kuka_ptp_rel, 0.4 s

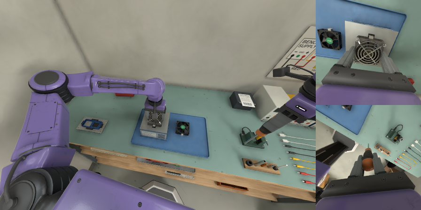R joints 116 67 96 115 -8 -146 -116, 399 -275 341, 0 0 -100, 74 -67 0, 29. L joints 105 42 71 110 -54 -93 99, 460 131 128, -1 0 -100, -10 100 0, 75. Torso joints 736. Base. Head 16 50. Camera 124 21 648, 62 18 -77, 28 -96 0

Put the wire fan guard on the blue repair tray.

R: PTP_REL {A1 0.10, A2 -0.03, A3 -0.04, A4 -0.05, A5 0.12, A6 -0.08, A7 0.06}
R: GRIP(18.5)
L: PTP_REL {A1 1.98, A2 0.31, A3 1.42, A4 -0.02, A5 3.47, A6 -2.93, A7 0.80}
L: GRIP(64.9)
